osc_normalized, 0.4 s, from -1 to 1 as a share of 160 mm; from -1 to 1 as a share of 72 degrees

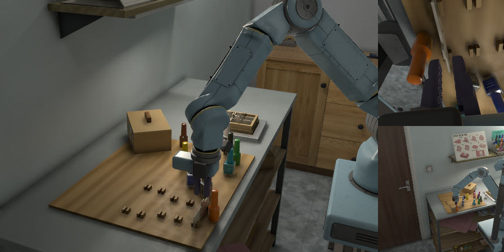R 463 319 81, 0 0 -100, 100 -1 0, 13. Base. Camera 186 1133 634, 34 -85 -41, -93 -37 2

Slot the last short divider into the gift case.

[0.005, 0.000, -0.075, 0.000, 0.000, 0.000, 0.64, 0.000, 0.000, 0.000]
